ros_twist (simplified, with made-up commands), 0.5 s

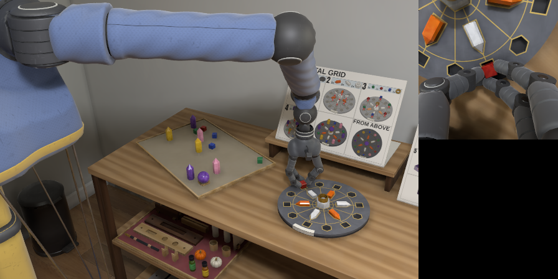R 765 -513 41, -1 -1 -100, -65 76 0, 4, tips 0 -17 176, 15 17 178, -15 2 176. Base. Camera -411 -1238 981, 62 62 -48, 68 -73 -7

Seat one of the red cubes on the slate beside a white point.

twist: {linear: {x: -0.001, y: -0.004, z: -0.002}, angular: {x: 0.00, y: 0.00, z: 0.03}}
gripper: {position: 0.000}
thumb: {thumb_x: 0.000, thumb_y: -0.002, thumb_z: 0.002}
index: {index_x: 0.000, index_y: 0.002, index_z: 0.003}
middle: {middle_x: 0.000, middle_y: 0.000, middle_z: 0.000}
cmd_vel: {linear: {x: 0.000, y: 0.000}, angular: {z: 0.000}}
